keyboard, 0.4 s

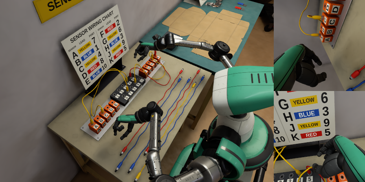R 15 783 890, -56 73 -39, -57 0 82, 11, tips 15 28 124, 15 65 125, 7 44 75, -10 40 66, -22 39 60. L -71 844 409, -41 69 -60, 83 1 -56, 11, tips 16 -29 124, 15 -65 125, 6 -44 74, -10 -40 66, -21 -39 59. Base. Camera 1805, 1 78 63, 100 -2 0

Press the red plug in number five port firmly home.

R> a10 f45 s14 q1 L> x1
